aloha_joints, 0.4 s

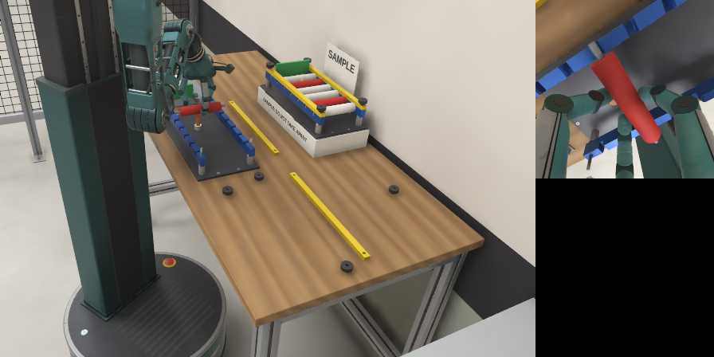R joints -113 -6 132 -17 -92 -165, 10 274 89, 9 -5 -99, -1 -100 5, 34, tips 0 -25 152, 24 14 155, -21 12 152. Torso joints 710. Base. Camera 865 -732 756, -42 70 -57, 83 55 7
[-1.966, -0.100, 2.298, -0.304, -1.612, -2.871, 0.23, 0.000, -0.025, 0.152, 0.024, 0.014, 0.155, -0.021, 0.012, 0.152, 0.710, 0.000, 0.000, 0.000]

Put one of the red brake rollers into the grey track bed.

[-1.976, -0.119, 2.277, -0.315, -1.564, -2.850, 0.13, 0.000, -0.020, 0.150, 0.013, 0.008, 0.151, -0.015, 0.008, 0.150, 0.710, 0.000, 0.000, 0.000]
